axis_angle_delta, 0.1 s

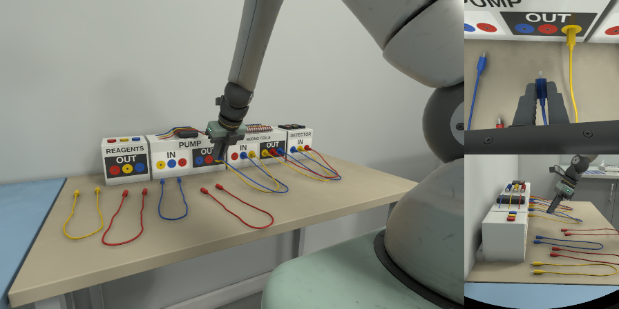R 647 29 871, 49 6 -87, 11 -99 -1, 12. Camera -57 323 1072, 87 -42 -25, -43 -90 1

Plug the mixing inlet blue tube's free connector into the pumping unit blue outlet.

position: 2.6 3.4 -1.1; rotation: -0.07 -0.06 -1.00 5.5; gripper: 0.0
